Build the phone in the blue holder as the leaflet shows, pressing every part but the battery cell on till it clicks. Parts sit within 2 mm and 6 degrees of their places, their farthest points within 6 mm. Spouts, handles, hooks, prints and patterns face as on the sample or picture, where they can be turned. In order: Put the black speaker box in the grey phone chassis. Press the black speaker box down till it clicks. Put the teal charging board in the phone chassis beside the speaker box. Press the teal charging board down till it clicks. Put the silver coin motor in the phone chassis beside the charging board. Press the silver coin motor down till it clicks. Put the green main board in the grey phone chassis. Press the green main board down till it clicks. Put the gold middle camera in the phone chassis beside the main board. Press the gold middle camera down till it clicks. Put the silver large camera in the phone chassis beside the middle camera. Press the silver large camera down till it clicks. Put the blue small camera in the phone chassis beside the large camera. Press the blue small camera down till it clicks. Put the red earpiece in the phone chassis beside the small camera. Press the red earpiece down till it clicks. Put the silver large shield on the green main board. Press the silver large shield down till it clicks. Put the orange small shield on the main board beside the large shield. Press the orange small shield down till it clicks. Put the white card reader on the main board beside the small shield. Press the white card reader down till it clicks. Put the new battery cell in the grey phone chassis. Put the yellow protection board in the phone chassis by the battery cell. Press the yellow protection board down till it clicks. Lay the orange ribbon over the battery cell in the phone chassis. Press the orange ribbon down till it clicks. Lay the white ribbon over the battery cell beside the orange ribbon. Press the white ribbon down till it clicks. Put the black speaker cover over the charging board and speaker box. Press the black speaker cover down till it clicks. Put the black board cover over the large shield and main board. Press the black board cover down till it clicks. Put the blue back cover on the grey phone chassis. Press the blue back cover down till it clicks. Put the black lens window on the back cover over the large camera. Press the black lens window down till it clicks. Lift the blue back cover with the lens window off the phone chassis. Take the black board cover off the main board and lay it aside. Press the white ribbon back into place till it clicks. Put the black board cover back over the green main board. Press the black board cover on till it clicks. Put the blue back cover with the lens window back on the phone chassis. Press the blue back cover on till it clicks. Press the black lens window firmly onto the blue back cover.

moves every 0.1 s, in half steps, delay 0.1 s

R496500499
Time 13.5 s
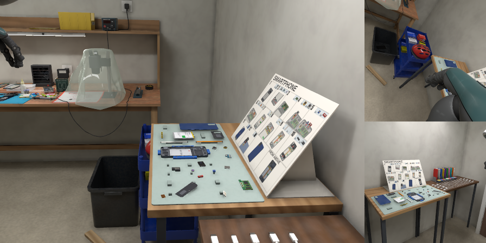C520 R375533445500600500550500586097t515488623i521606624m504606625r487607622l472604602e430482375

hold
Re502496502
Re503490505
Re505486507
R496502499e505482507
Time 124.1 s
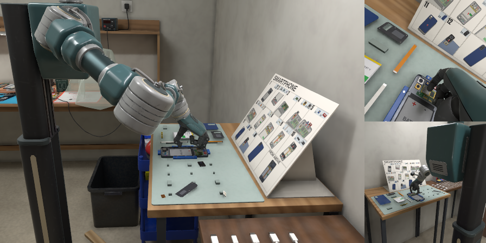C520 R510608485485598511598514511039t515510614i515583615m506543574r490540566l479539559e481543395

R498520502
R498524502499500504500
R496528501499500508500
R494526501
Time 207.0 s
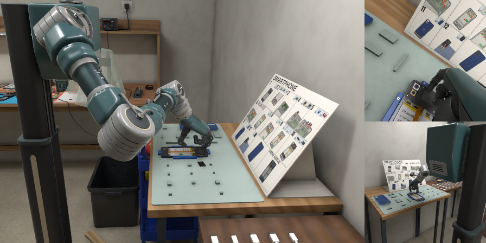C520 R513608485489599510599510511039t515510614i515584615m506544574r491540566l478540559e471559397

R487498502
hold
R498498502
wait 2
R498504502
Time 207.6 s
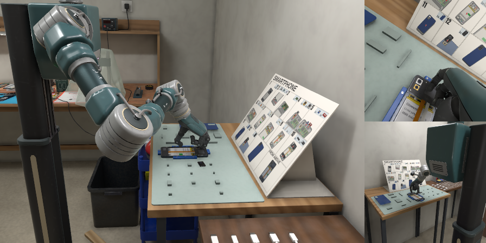C520 R510607484485598512599514510039t515510614i515584615m506544574r491540566l478540559e470559396

R498510502
R498518502500500502500
R498520502
R498524502499500504500
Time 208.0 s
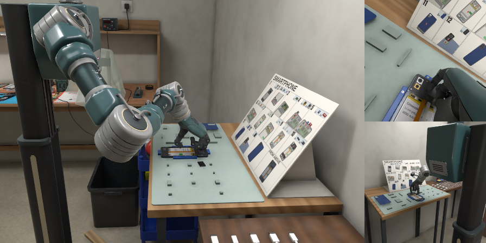C520 R511609484485598511599514510039t515510614i515583615m506544574r491540566l478540559e470559396

R496530501499500508500
R494528501
Ri500504503
Ri499506504
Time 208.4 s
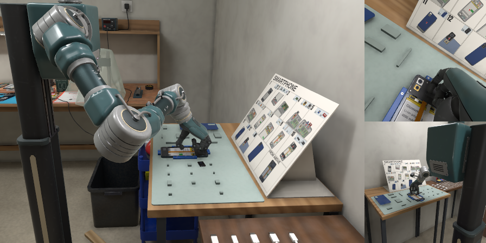C520 R512610485485598512598514510037t515510614i516579612m506544574r491540566l478540559e470560397

Ri499507505
Ri499508505
R488510500t500503498i500502501
R490486500t500507499i500496499m500500499r500500499l501500499e509486496
R494476509499494506500t501515498i502488497m500500497r500500497l501500498
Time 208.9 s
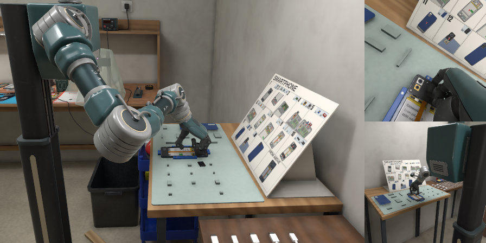C520 R511610484484598512598515510036t515512613i515581613m506544574r491540566l478540559e470560397

R505476525500484502500t502520496i503481493l501500497
R513488549498466498500t501516496m500500497r500500497
R526496578497444493500t500493496i499508498m500500503r500500502l500500502
R534498600499430492500t499483500i497517504m500500502l500500502
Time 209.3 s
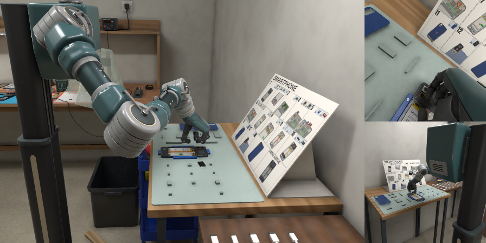C520 R513607491482598508595515526008t516531609i518563606m506544571r491540563l479540557e474558399

R539500609502422490500m500500503
R539498609502420490500t499492501l500499501
R539498611504420491500
R539498611506420491500
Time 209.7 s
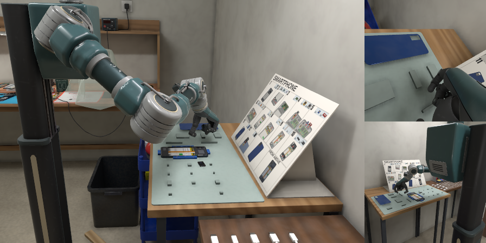C520 R521607512486599499569511572034t515514609i515580611m506544574r491540566l479539559e486556413

R539500611508420491500
R539500609508422491500
R537502607510424492500
R532508591509434494500
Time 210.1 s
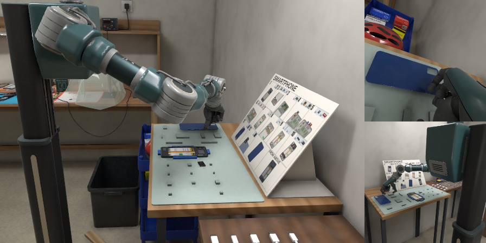C520 R530607534492600497521505598034t515513609i515580611m506544574r491540566l479539559e495551435

R520516567507452495500
R510516536505472497500
R501510514502488498500
R500502502
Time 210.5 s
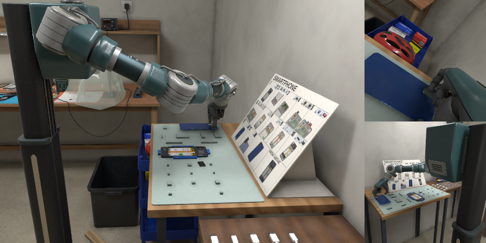C520 R534610546494600499491500600034t515513609i515580611m506544574r491540566l479539559e496550455

hold
hold
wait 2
R500502498
R501506496
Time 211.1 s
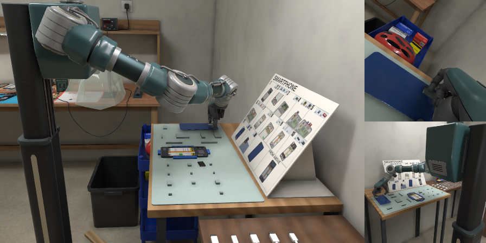C520 R534610546495600499491500600034t515513609i515580611m506544574r491540566l479539559e496550456

R500510498
R498510500
R498510502
R498508502
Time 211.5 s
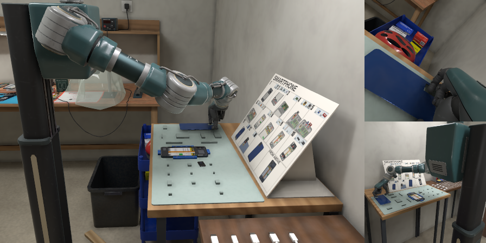C520 R534612545495600499491500600034t515513609i515580611m506544574r491540566l479539559e496551456

hold
hold
R498500500
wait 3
Rt501503497i501498497
Rt501505497i501495497
hold
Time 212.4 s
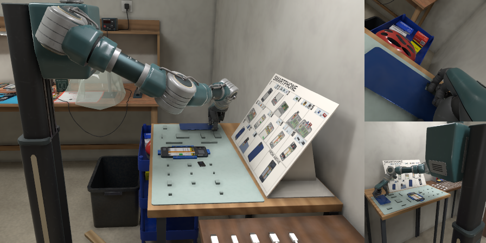C520 R535613545495600499491500600033t515514609i515580610m506544574r491540566l479539559e495551457

Rt500501500i500499500
Rt500504499i501496498m500500498r499501498l500501498
Rt500505499i501495498m500500497r500500497
Rt500507498i501493498m500500497l501500497
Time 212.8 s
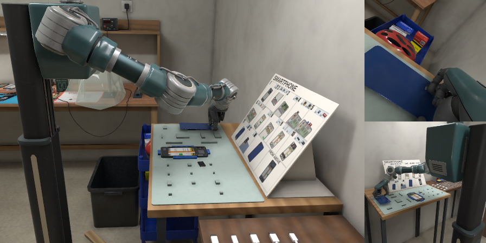C520 R535613545495600499491500600029t516517607i516577608m506544574r490540565l479539559e495551457

Rt500507498i501492498m500500497r500500497l501500498
Rt500508498i501491498m500500497r500500497l500500498
Rt500508498m500500497l500500498
R498496502t500509497i501490497m500500497r500501497l500500498
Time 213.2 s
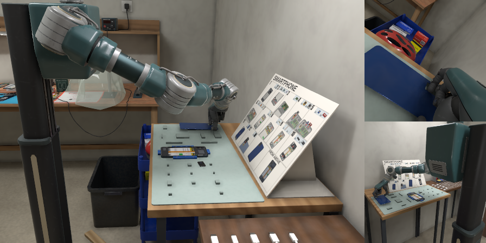C520 R535613545495600499491500600029t516517607i516578608m506544570r490540562l479539556e495551457

R496490501
R498482502t500510497i502488496m500500497l500501498
R498476500t499510497i502487496m500500497r499501498
R498474500
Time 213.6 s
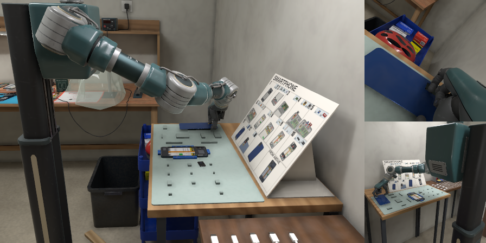C520 R534611546495600499491500600029t517518607i516578608m506544566r490541559l479540554e496551456

R498474500m500501498r500501498l500501498e509484494
R495480493
R492490478
R484500452500500502500r499501499l500501499
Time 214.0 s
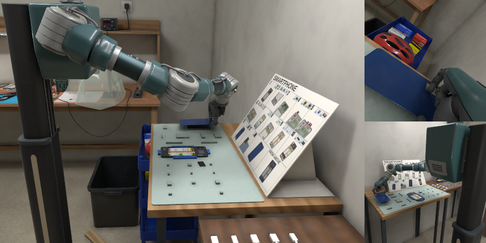C520 R534606545495600499491500600029t517518607i516578608m506545563r490542557l478541551e497548454

R478504423499500504500
R474504400
R471504391499500504500
R471504391499500504500e479502394
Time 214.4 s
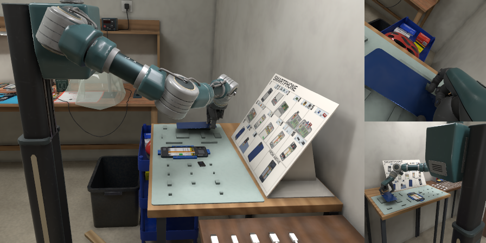C520 R531607531493600499491500600029t517518607i516578608m506545563r489543556l478542551e496551439

R471504391499500506500e474496400
R471502391499500506500e467494402
R471500393499500506500e462494408
R471502395e459492411
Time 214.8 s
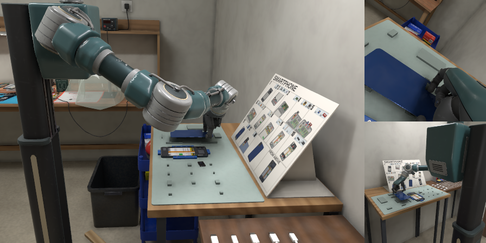C520 R525607508491600499491500600029t517518607i516578608m506545563r489543556l478542551e491550417

R472502395499500504500
R476504410499500504500
R481508436499500504500
R488508465
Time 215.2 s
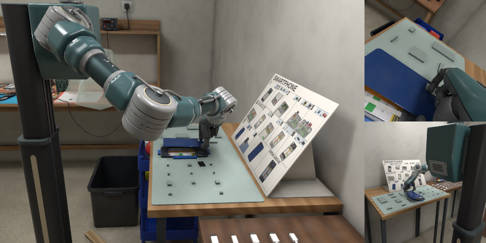C520 R520608487488599499492500600029t517518607i516578608m506545563r489543556l478542551e482549400

hold
R498500500
hold
hold
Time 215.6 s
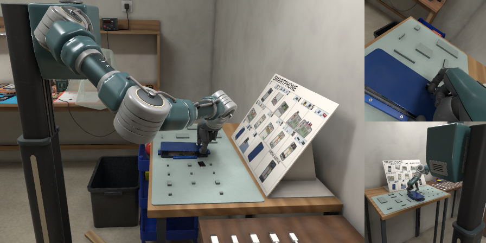C520 R519609482487599499491500600029t517518607i516578608m506545563r489543556l478542551e480548397

R500502502500496498500
R500506500499492496500
R500510500499492496500
R498510502
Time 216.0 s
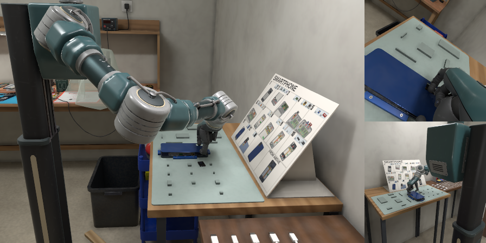C520 R519610482489599498488501599029t517518607i516578608m506545563r489543556l478542551e480549398

R498510502
R498508502t498510497m500500499
hold
hold
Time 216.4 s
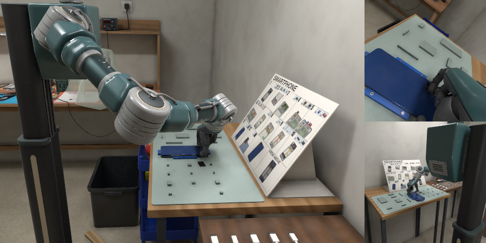C520 R519612482489599498487501599029t517518607i516578608m506545563r489543556l478542551e480550398

hold
hold
Rt499505498i501493498
Rt501500500i500499500
Rt500499500i500501502
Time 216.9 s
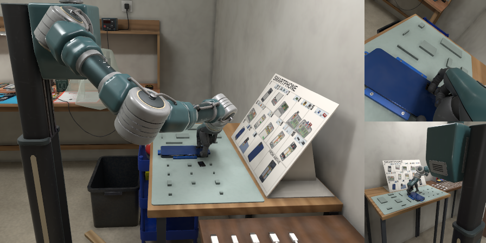C520 R519612482489599498487501599029t517518607i516578608m506545562r489543556l478542551e480550398

Rt500498500i500502503
Rt499498501
Ri499502503
R498502502500500500500i499502502
Ri499503502
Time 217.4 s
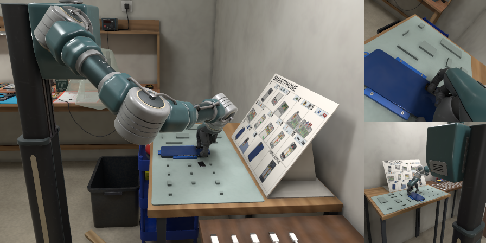C520 R519612482489599498487500599031t516516608i516578610m506545562r489543556l478542551e480549398

hold
Ri499504502
hold
Ri499505502
hold
R498502502t500497504i499509506
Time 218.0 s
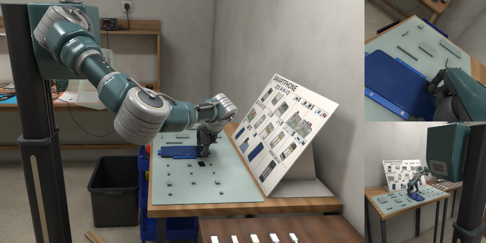C520 R519611482489599499487500599032t516516608i515579611m506545562r489543556l478542551e480550398

R498490502t499495505i499511507m500499505r500498504l501498503
R494478501t499496504i499512507m500499506r500499504l500499503
R482480497494500501500t499498502m500500506r500498507l501498506
R468484488490500500500t500499501i500497498m500500506l500499504
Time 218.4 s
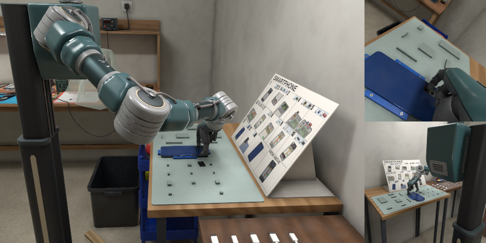C520 R519609482489599499487500599041t515511613i514589618m506544566r490541559l478541553e480549397

R451492481484500501500i501493496m500500506r500500504
R443496477482500501500r500500502l500500502
R449498480484500501500i500497498r500500502e491482480
R462500485487500502500l501500502
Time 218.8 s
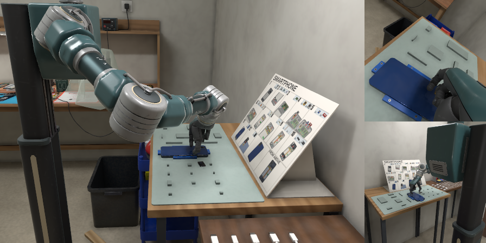C520 R511607478489599489487509599039t515510614i515584616m506544573r490541564l478540557e478546393

R481500492r500500502
R492500499
hold
hold
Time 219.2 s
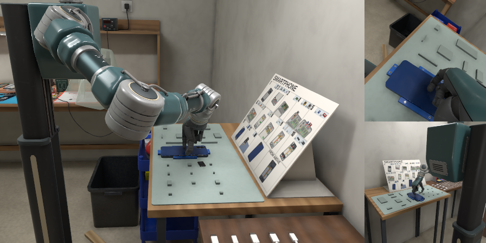C520 R506607476488598484487515598039t515510614i515583615m506544574r490540566l479539559e477544391

R497504504
R495508503500502500500
R496516501
R498520502498502500500
R498524502494500499500
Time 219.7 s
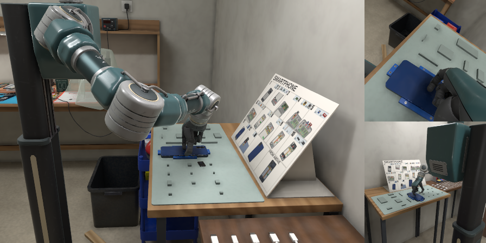C520 R505609476488598484488514598039t515510614i515583615m506544574r490540566l479540559e477545392

R498528500
R499526496492500501500i499503503
Ri499505504
Ri499507505
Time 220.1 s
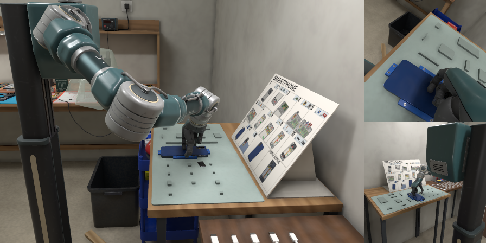C520 R506610477488598483488515598037t515510614i516579611m506544574r490540566l479540559e477546393

R498522491i499508506
Ri498509506
R497510493t501506493i500498497
R497488493i500498495
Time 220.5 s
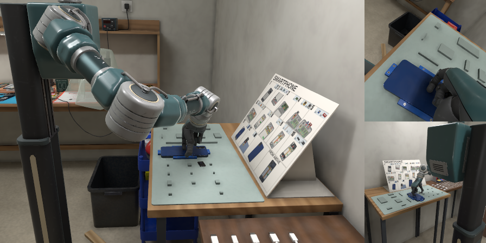C520 R506610477488598484488515598037t515510614i516579612m506544574r490540566l479540559e477546393

R511476482500500498500t500505494
R535474464515500495500t500504498i500497498
R553498443526500491500i500499500
R561528436530500491500t500506499i500493498m500500499r500500499l500500499
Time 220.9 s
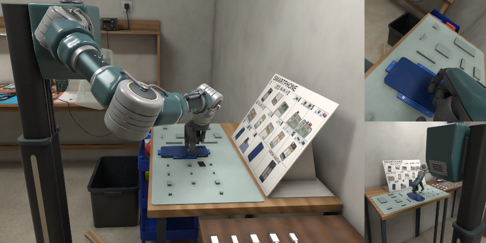C520 R509607473489598486488512599029t516517607i516577607m506544574r490540566l479540559e476544390

R550534448524500492500t500501500i500498500m500500501l500499500
R527520476t501506499i501494499m500500499
R507504497t501513496i502488496m500500497r500500497l501500498
R497500504500500498500t500499500i500501500m500500501r500500501l501500501
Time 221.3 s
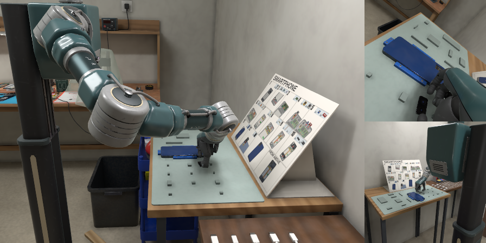C520 R519611463494600502489497599023t516521606i517572607m506544574r490540566l478539559e470545386

Ri499505502m500500502r500500501
Rm500500502
R498498502
Ri500501500
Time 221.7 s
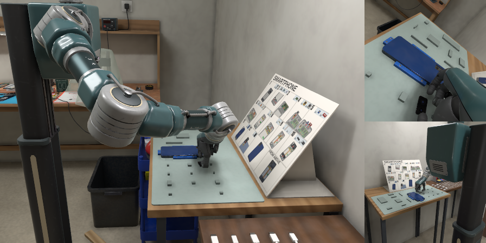C520 R519612463494600503488497599023t516521606i517573608m506544574r490540566l479539560e470545386

hold
hold
R498506502
R498514502
R498516502
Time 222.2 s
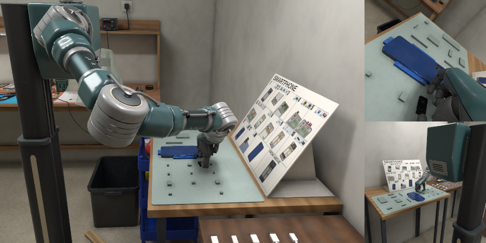C520 R519612463494600503488497599024t516520606i517573608m506544574r490540566l479539560e470545386

R498510502
R498504502
hold
hold
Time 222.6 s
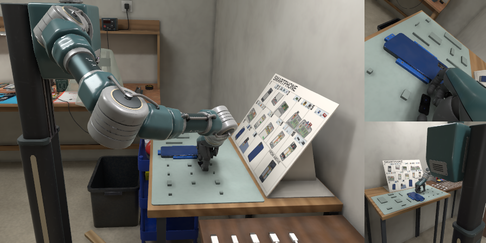C520 R519614463494600503488497599024t516520606i517573608m506544574r490540566l479539560e470546386

R497500504
hold
R498502502
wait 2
Rt500502501i500497500
Rt501504500i501495500
Rt501505500
hold
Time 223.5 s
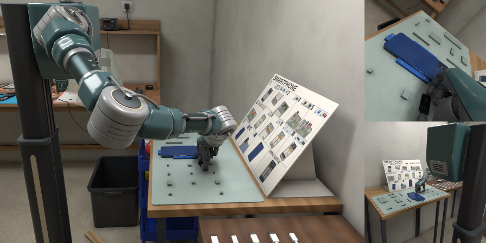C520 R519614463495600502488497599021t517521606i517570608m506544574r490540566l479539560e470547386

R497500504t500501500l500500499
Rt500503500i500497499m500500497r500500497l500500498
Rl501500497
R497494504i500496499m500500497r500500497
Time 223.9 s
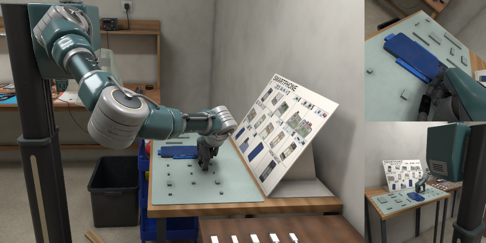C520 R519614463495600502488497599019t517523606i517568608m506544573r490540565l479539558e470547386

R497486504500502502500t500504499m500500497r500500497l501501497
R499476508500512500500i501495499m500500497e500484490
R499472516500526500500m500500497r500500497l500500498
R499480528500548500500m500500497r500500497l500500498
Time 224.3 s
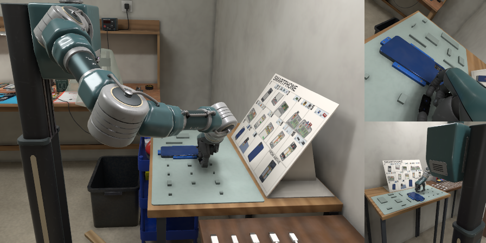C520 R519611464494600503494497600018t517524607i517569608m506544569r490540561l479540555e470545386

R499492538498566500500
R498500544500574500500m500500497r500501498l500501498e479514492
R495500548500576500500e469546504
R495498550500578500500e459582523
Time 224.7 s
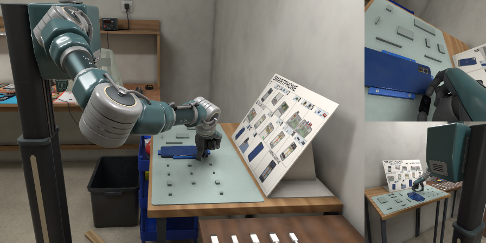C520 R519610472496600504537498593018t517524607i517569608m506544565r490541559l479540553e467544383

R499498551500582498500m500501499r500501499l500501499e462592540
R501500549500584498500e471592556
R501500549498584498500e483588572
R499502549498584498500e488588587
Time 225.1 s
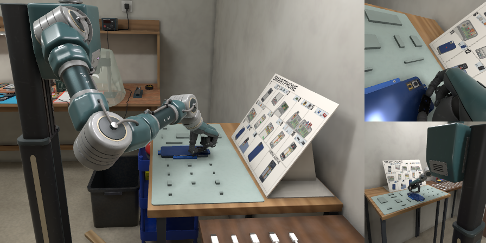C520 R519610482499600506581497559018t517524607i517569608m506545564r490542558l478541552e460561390

R497502548498582500500e492582600
R497504538498566500500e496562591
R497504528498544500500
R497504514498524500500
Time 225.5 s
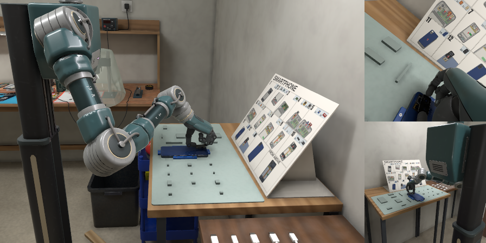C520 R519610490503600505599496513018t517524607i517569608m506545564r490542557l478541552e458577408

hold
R498500502
hold
hold
R497502504498502500500
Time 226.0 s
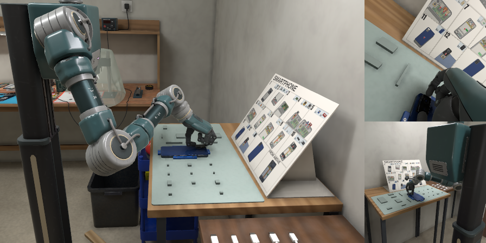C520 R519610491504600505600496506018t517524607i517569608m506545564r490542557l478541552e458579413

R499506504
R499506504500502500500
R500506502
hold
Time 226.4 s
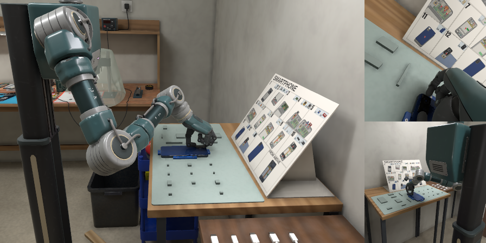C520 R519611491504600504600496505018t517524607i517569608m506545564r490542557l478541552e458580414

hold
Rt500503499i501496498m500500501
Rt500501500i500499500m500500501
Rt500499500i500501500m500500499
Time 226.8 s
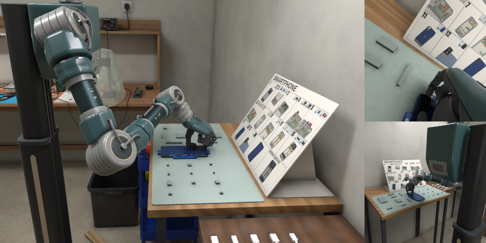C520 R520612491504600505600496504018t517524607i517569608m506545564r490542557l478541552e458580414

Rt500498500m500500499
Rt500497500i500503500
Rt500497500i500503500
Rt500497500
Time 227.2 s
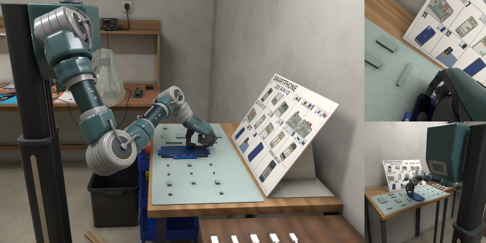C520 R520612491504600504600496504021t517522607i517570608m506545564r490542557l478541552e458580414

hold
Rt499498500
hold
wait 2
R498484502t500498501i499503500m500500501
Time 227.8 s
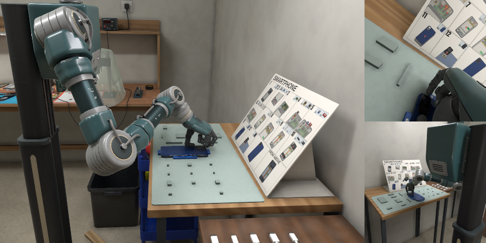C520 R520612491504600504600496504025t516519606i517572608m506545564r490542557l478541552e458580414

R496470501t498492505i498509502m500499505r500498503l501498502
R489470502501500504500t499491507i498511506m500499507r500497504l501497503
R480482500504500511500t499494505i499508506m500499507r500499506l500499505
R470492499509500520500t500498503m500500505l500500504
